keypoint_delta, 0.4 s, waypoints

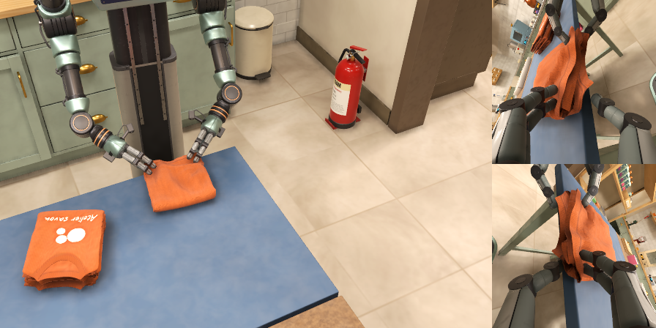R -280 1154 1207, 83 45 -33, 19 -79 -58, 16, tips 0 -17 143, 12 15 145, -12 17 145. L -154 1155 1255, -47 45 -76, -20 79 58, 49, tips 0 34 146, 12 -32 146, -12 -32 147. Base. Camera 1162, 0 68 73, 100 -1 0

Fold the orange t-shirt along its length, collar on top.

R500503501498508506502492494t500493502i500508502m500507502 L500503501501496497499503502t500500500i500499500m500500500 B500500500
